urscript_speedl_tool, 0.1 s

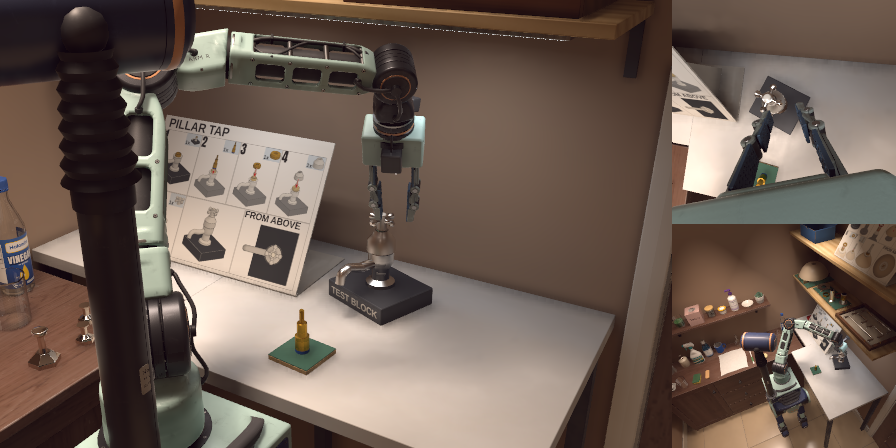R 102 483 1202, 7 91 41, 99 0 -15, 42. Base. Camera 689, 0 39 92, 100 0 0

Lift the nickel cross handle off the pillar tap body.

speedl(in_tool([0.099, -0.059, 0.045, 0.09, 0.03, -0.24]), a=5)
rq_move(136)
set_base([0.000, 0.000, 0.00])
